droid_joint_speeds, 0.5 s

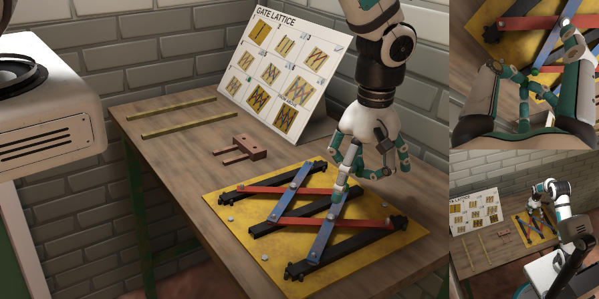R joints 15 51 93 0 35 -102, 612 -150 70, 1 0 -100, 5 100 0, 12, tips 0 -14 132, 89 -29 145, 8 12 132, -8 11 132, -90 -30 145. Torso joints 770. Base. Camera 40 -538 512, 48 71 -52, 83 -56 0

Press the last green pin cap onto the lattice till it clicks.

[0.10, -0.34, 0.77, 0.01, -0.42, -0.69, 1.00, 0.000, 0.000, 0.000, 0.000, 0.000, 0.000, 0.000, 0.000, 0.000, 0.000, 0.000, 0.000, 0.002, 0.002, -0.001, 0.000, 0.000, 0.000, 0.000]
